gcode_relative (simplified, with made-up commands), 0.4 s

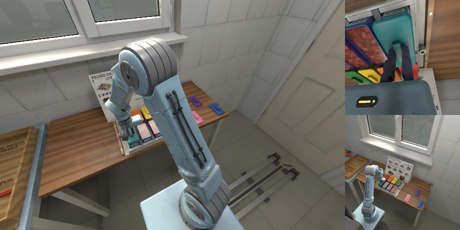R 483 155 96, 0 0 -100, 1 100 0, 13. Base. Camera 11 147 660, 61 -32 -72, -46 -89 0

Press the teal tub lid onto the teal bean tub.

G91 G1 X0.0 Y0.3 Z-19.5 A-0.1 B-0.2 C-0.3 S0.2
